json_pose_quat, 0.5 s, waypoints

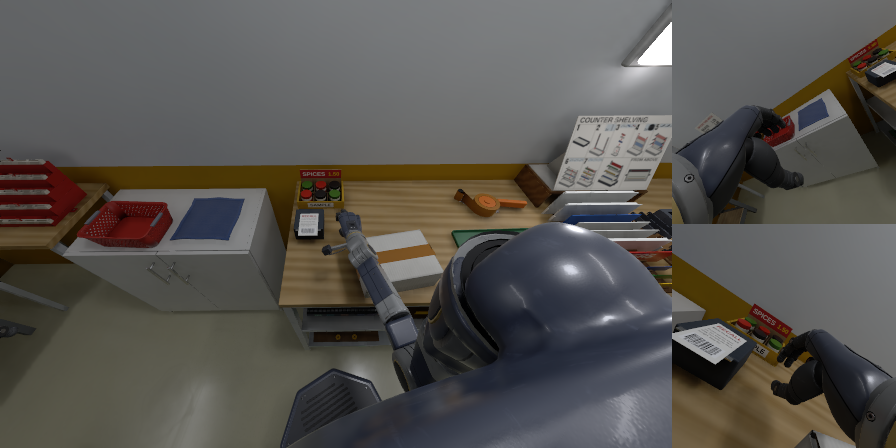R 569 -319 106, 57 -11 -82, 76 -31 57, 29, tips 15 25 124, 23 69 125, 6 69 125, -10 40 66, -21 39 60. L 380 379 397, 35 -13 -93, -87 32 -37, 78, tips 15 0 124, 21 -93 125, 4 -93 125, -13 -94 122, -27 -92 108. Base. Head -29 51. Camera 99 -36 782, 55 -31 -77, -49 -87 0
{"right": {"position": [0.569, -0.319, 0.106], "rotation": [0.218, 0.783, 0.544, 0.211], "gripper": 0.029, "thumb": [0.015, 0.025, 0.124], "index": [0.023, 0.069, 0.125], "middle": [0.006, 0.069, 0.125], "ring": [-0.010, 0.040, 0.066], "little": [-0.021, 0.039, 0.060]}, "left": {"position": [0.380, 0.379, 0.397], "rotation": [0.108, -0.564, 0.804, -0.155], "gripper": 0.078, "thumb": [0.015, 0.000, 0.124], "index": [0.021, -0.093, 0.125], "middle": [0.004, -0.093, 0.125], "ring": [-0.013, -0.094, 0.122], "little": [-0.027, -0.092, 0.108]}, "base": [0.000, 0.000, 0.000], "head": [-0.508, 0.884]}

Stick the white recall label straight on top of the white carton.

{"right": {"position": [0.572, -0.177, 0.079], "rotation": [0.408, 0.753, 0.452, 0.249], "thumb": [0.015, 0.024, 0.124], "index": [0.024, 0.069, 0.125], "little": [-0.020, 0.039, 0.060]}, "left": {"position": [0.380, 0.380, 0.397], "index": [0.021, -0.094, 0.125], "little": [-0.028, -0.095, 0.107]}}
